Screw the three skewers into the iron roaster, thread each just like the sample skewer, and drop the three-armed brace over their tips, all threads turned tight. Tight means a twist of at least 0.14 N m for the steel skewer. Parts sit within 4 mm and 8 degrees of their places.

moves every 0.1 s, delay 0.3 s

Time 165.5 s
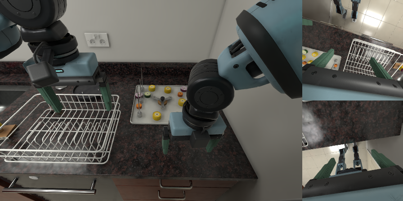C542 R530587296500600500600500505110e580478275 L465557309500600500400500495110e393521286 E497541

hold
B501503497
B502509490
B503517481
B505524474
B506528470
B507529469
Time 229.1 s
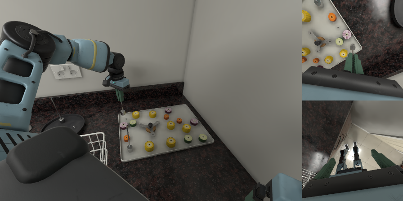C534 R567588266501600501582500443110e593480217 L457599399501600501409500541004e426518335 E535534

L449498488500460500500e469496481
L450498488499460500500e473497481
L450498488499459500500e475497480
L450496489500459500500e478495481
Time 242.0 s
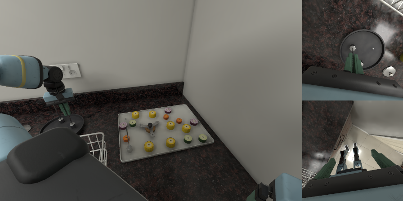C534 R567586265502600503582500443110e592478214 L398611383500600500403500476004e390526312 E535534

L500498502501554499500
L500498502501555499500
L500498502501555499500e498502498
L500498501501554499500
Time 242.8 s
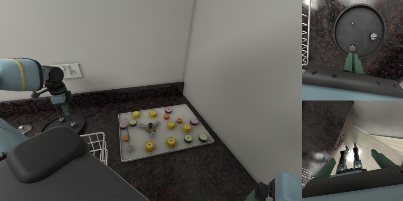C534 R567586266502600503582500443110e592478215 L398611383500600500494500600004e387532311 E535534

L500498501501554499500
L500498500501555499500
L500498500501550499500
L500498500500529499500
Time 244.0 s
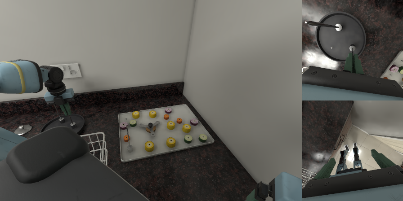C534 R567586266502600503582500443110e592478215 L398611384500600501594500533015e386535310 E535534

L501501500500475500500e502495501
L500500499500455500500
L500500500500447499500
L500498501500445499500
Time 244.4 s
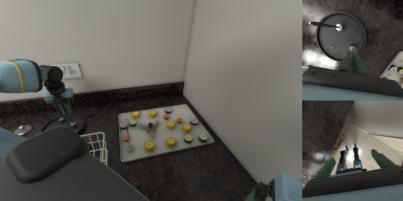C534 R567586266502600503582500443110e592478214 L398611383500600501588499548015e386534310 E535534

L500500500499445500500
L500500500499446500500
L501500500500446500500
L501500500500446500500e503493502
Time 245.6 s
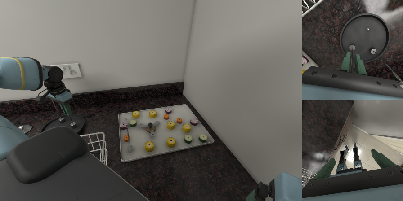C534 R567586266502600503582500443110e592478215 L398611383501600500404501528015e389528312 E535534

L500500500499446500500
L500499500499445500500e508489504
L501500500500445500500
L501500500500446500500
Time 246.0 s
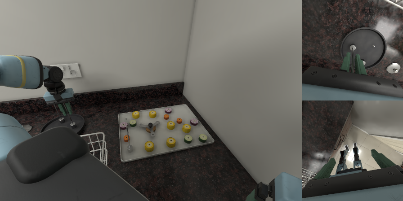C534 R567586266502600503582500443110e592478214 L398611383501600500421501439015e391524313 E535534

L500500500500446499500e510488504
L500499500500446499500
L500500500499446500500
L500500500499446500500e514488506
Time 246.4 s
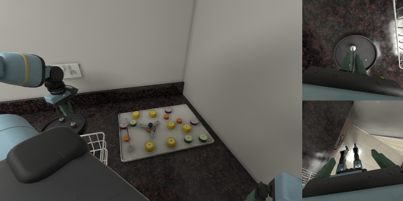C534 R567586266502600503582500443110e592478215 L398611383501600500481500402015e396519315 E535534

L500500500500446500500
L501500500500450500500
L501500500500470500500
L500500500
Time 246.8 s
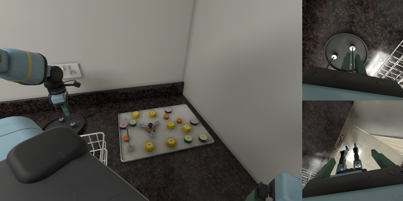C534 R567586266502600503582500443110e592478214 L398610383501600500559500419015e401514318 E535534

hold
hold
L500500500500500500485
hold
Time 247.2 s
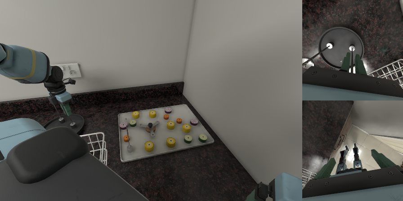C534 R567586266502600503582500443110e592478214 L398611383501600501584500446015e403513319 E535534

hold
hold
L501500499499506500500
L501500499500526500500e494504498
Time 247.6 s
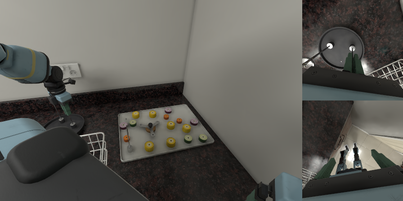C534 R567586266502600503582500443110e592478214 L398611383500600501584500446004e403513318 E535534

L500500500500545499500
L500500500500553500500
L500499500500555500500e486512493
L500499500500555499500
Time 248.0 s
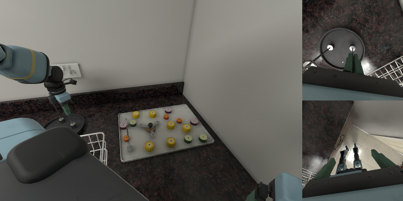C534 R567586266502600503582500443110e592478214 L398611383500600501567500426004e401515317 E535534

L500499500501555500500e489510494
L500499501501555500500
L500499501501555499500
L500499501501555500500e492509496
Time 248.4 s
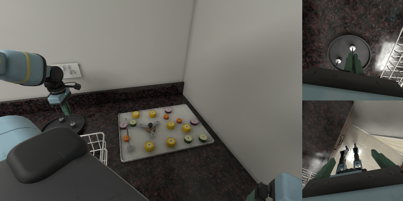C534 R567586266502600503582500443110e592478214 L398611383500600500491500400004e395520314 E535534

L500499501501554500500
L500499501501554499500
L500499501501555499500e495508498
L500499502501555499500
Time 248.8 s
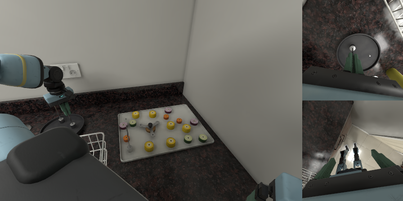C534 R567586266502600503582500443110e592478214 L399611383500600500415500448004e391525313 E535534

L500499502501555499500
L500499502501555499500
L500498501501555499500
L500498501501554499500
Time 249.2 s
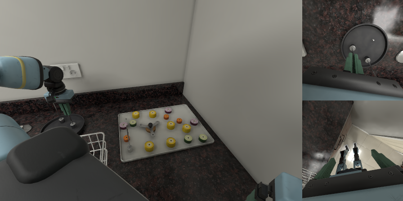C534 R567586266502600503582500443110e592478214 L398611383500600500404500528004e389528312 E535534

L500498501501554499500e498502498
L500498501501555499500
L501498501501555499500
L501498501501555499500
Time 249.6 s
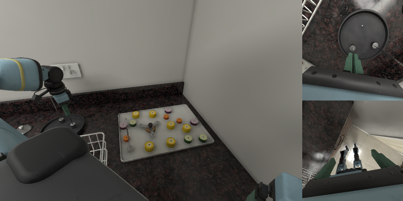C534 R567586266502600503582500443110e592478214 L398611383500600500446500584004e387531310 E535534

L500498501501554499500
L500498500501554499500
L500498500501555499500
L500498500501555499500e499500499
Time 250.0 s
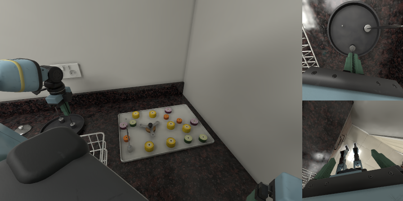C534 R567586266502600503582500443110e592478214 L398611383500600500536500593004e386533310 E535534

L500498500501549499500
L500498500501530499500
hold
hold
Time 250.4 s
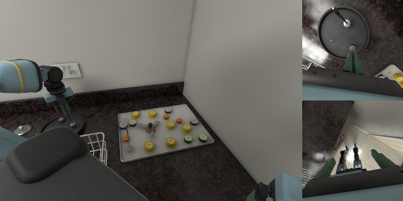C534 R567586266502600503582500443110e592478214 L398611383500600500592500540004e386534310 E535534

L500498500500500499511
hold
hold
L500501499500499500500
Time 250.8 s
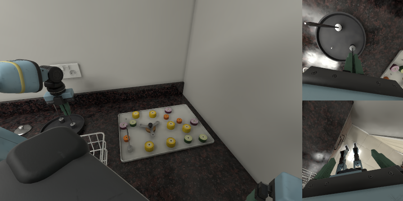C534 R567586266502600503582500443110e592478214 L398611383500600500595500531008e386535310 E535534

L500501500
L500501500500485500500
L501500500500463499500
L500500500500450499500
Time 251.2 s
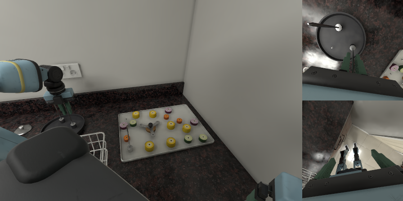C534 R567586266502600503582500443110e592478215 L398611383500600500595500531015e386535310 E535534

L500500500500446500500
L500500500499445500500
L500500500499445500500e503494502
L500500500499446500500
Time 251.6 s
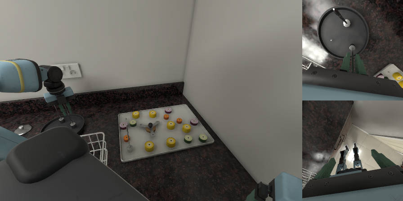C534 R567586266502600503582500443110e592478215 L398611383501600501555499584015e386534310 E535534

L500499500500446500500
L501500500500445500500
L501500500499445500500
L500500500499445499500
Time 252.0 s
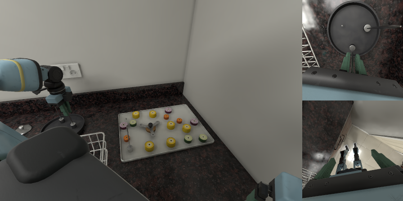C534 R567586266502600503582500443110e592478215 L398611384501600501476500597015e387531311 E535534

L500500500500445499500e504491502
L500500500500446500500
L500500500499446500500
L500499500500445500500
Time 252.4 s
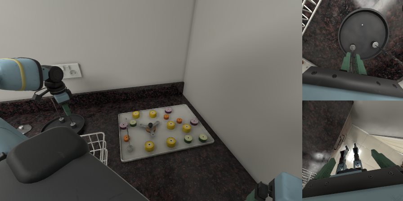C534 R567586266502600503582500443110e592478215 L398611383501600500412501547015e388529311 E535534

L500500500500445500500e505490503
L500500499499446499500
L500500500499446499500
L501500500499445500500e508490504
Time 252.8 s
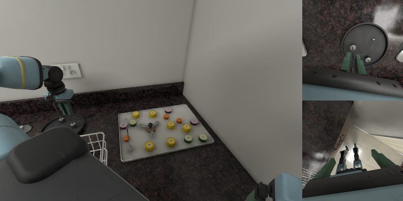C534 R567586266502600503582500443110e592478215 L398611383500600501406501467015e390526312 E535534

L501500500500445500500
L500500500500445500500
L500499500500445500500e510488505
L500500500499446500500
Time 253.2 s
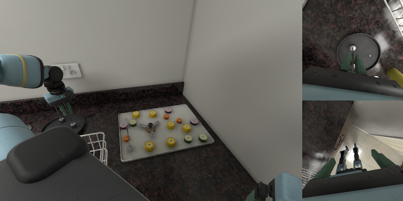C534 R567586266502600503582500443110e592478214 L398611383501600500451500413015e393522314 E535534

L500500500499446500500e513488507
L500501500500445500500
L501500500500446500500
L501500500500460500500
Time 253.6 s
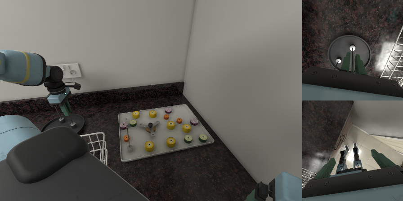C534 R567586266502600503582500443110e592478215 L398611383501600500531500405015e398517317 E535534

L499500500500482500500
hold
L500500500
L501500500500500500485
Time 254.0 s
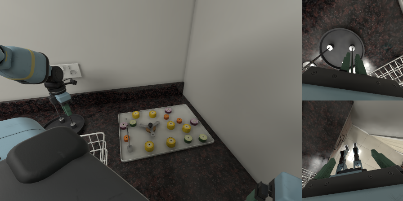C534 R567586266502600503582500443110e592478215 L398611383500600501584500446015e402514318 E535534

hold
L500500500
hold
hold
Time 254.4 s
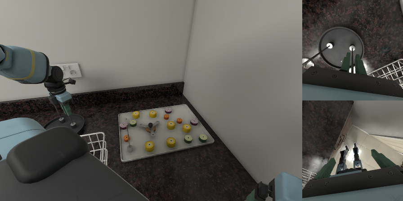C534 R567586266502600503582500443110e592478215 L398611383501600501584500446015e402514318 E535534

hold
hold
L501500500499515500500e498502499
L500500500500537500500
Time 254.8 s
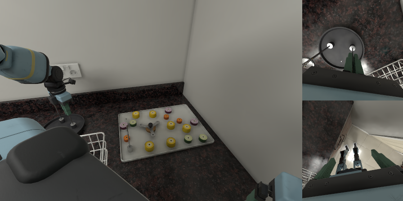C534 R567586266502600503582500443110e593478215 L398611384500600501584500446004e402514318 E535534

L500500500500551499500e487510493
L500500500500555499500
L500499500500554500500
L500499500500555500500
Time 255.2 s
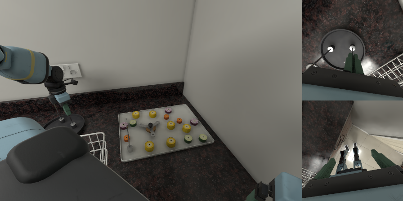C534 R567586266502600503582500443110e592478214 L398611383500600500550500414004e399516317 E535534

L500499501501555499500e490511496
L500499501501555499500
L500499501501555500500
L500499501501555499500
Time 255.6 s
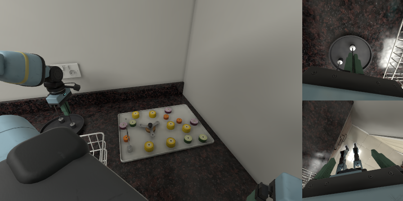C534 R567586266502600503582500443110e592478214 L398611383500600500470500404004e394521314 E535534

L500499501501554499500e494508497
L500499501501555500500
L500499501501555499500
L500499502501555499500
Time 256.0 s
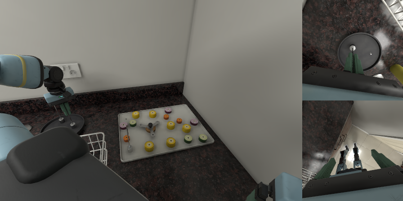C534 R567586266502600503582500443110e592478214 L398611383500600500409500457004e391525312 E535534

L500499502501555499500
L500499501501555499500e498503499
L500498501501555499500
L500499501501554499500
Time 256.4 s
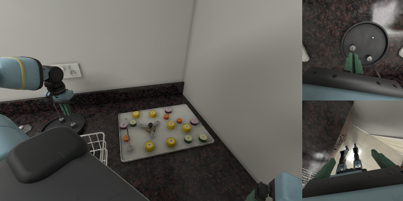C534 R567586266502600503582500443110e592478215 L398611383500600500408500539004e388530311 E535534

L500498501501555499500
L500498501501555499500
L500498501501555499500
L500498501501554500500
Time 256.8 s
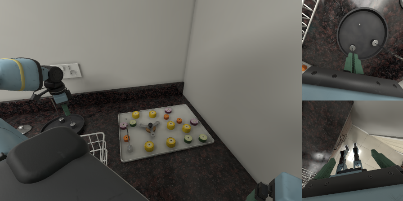C534 R567586266502600503582500443110e592478214 L398611383500600500456500590004e387532310 E535534

L500498501501554500500
L500498500501555500500
L500498500501555500500e499499498
L500498500501555500500
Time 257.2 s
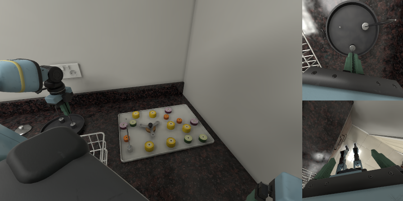C534 R567586266502600503582500443110e592478214 L398611383500600500546500589004e386534310 E535534

L500498500501541500500
L500498500501518499500
hold
hold
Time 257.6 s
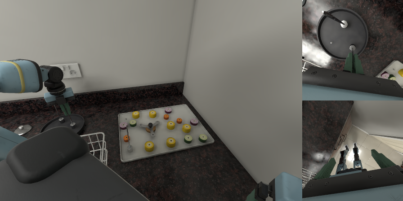C534 R567586266502600503582500443110e592478214 L398611383500600500593500538004e386535310 E535534

L500498500501500499510
hold
hold
L500502500500500500500
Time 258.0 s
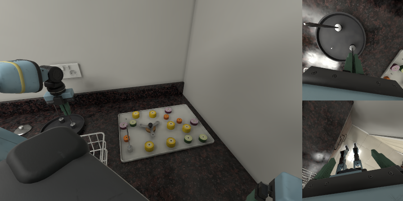C534 R567586266502600503582500443110e592478214 L398611383500600500595500530011e386535310 E535534

L500501500500495500500
L501501500499475500500
L500500500499455500500
L500500500500446500500
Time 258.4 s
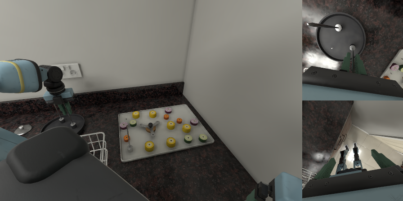C534 R567586266502600503582500443110e592478215 L398611384501600501595499531014e386535310 E535534

L500499500500445500500e502492500
L501500500500445499500
L500500500500445500500
L500500500499445500500
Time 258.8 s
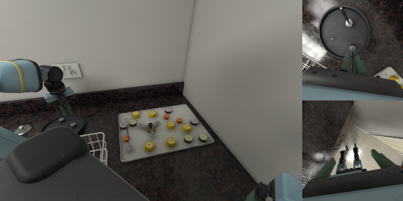C534 R567586266502600503582500443110e592478215 L398611383500600500556499583014e386533310 E535534

L500500500499445499500
L500500500500446500500
L500500500500445500500
L501499500500445500500e504492502
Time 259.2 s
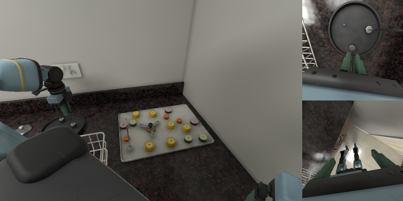C534 R567586266502600503582500443110e592478215 L398611384501600500477500597014e387532311 E535534

L500499500499445500500
L500500500499446499500
L500499500500446499500
L500500500500445500500e505490503
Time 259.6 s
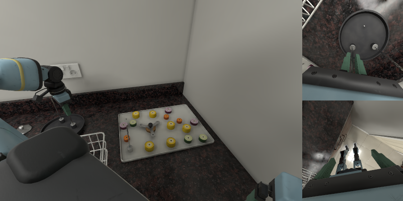C534 R567586265502600503582500443110e592478214 L398610383500600500413500548014e388529311 E535534

L500500500499445500500
L501500500499445500500
L501501500500446500500
L500500500500446500500e508488504
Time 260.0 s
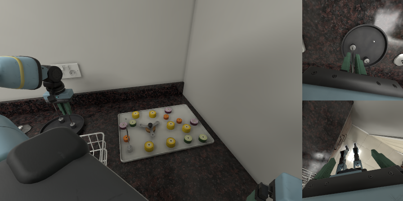C534 R567586266502600503582500443110e592478214 L398611383501600500405501468014e390526312 E535534

L500500499500445499500
L500500500500445500500
L500500500499445500500e511489506
L500500501499445500500
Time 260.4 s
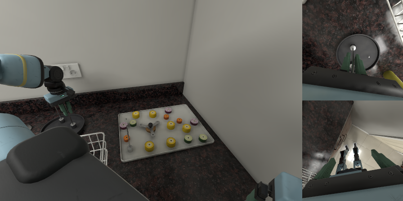C534 R567586266502600503582500443110e592478215 L398611383500600500459500409014e393521314 E535534

L500500500500445500500
L501499500500446500500e513487506
L500500499500451500500
L500500500500471500500
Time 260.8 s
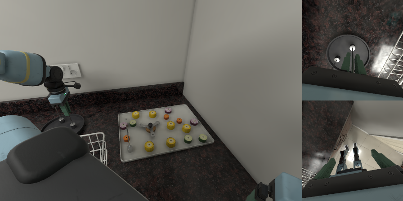C534 R567586266502600503582500443110e592478214 L398611383500600500541500409014e398517316 E535534

L500501500500490500500
hold
hold
L500500500500501500485
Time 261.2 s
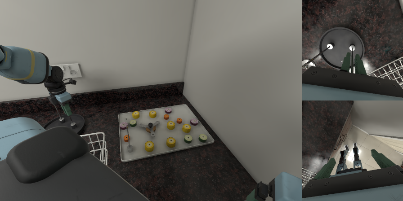C534 R567586266502600503582500443110e592478215 L398611383501600501583500445014e402514318 E535534

hold
hold
hold
L501500499499505500500
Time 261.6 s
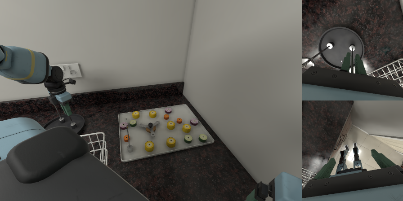C534 R567586266502600503582500443110e592478215 L398611384500600501583500445004e402514318 E535534

L501500499500525500500
L500499500500545499500e488509494
L500499500500554499500
L500499500500555500500
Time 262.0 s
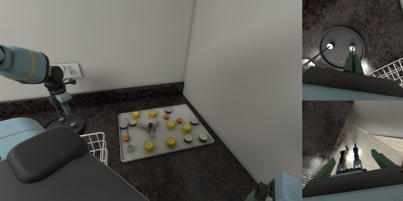C534 R567586266502600503582500443110e592478215 L398611383500600501579500439004e400515317 E535534

L500499500500555500500e488512494
L500499500501555499500
L500499501501555499500e491510495
L500499501500555499500
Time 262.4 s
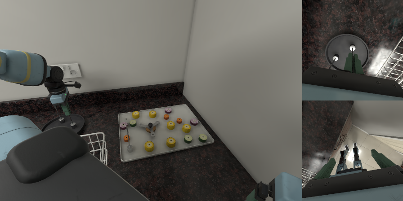C534 R567586266502600503582500443110e592478215 L398611383500600500501500400004e395520315 E535534

L500499501501555499500
L500499501501555499500
L500498501501555499500e494507497
L500498501501555499500
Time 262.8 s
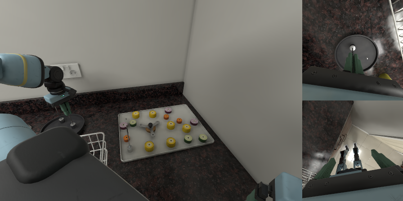C534 R567586266502600503582500443110e592478214 L398611383500600500426500432004e391525313 E535534

L500498501501555499500
L500498501501555499500
L500498502501555499500e497505498
L500498501501554499500
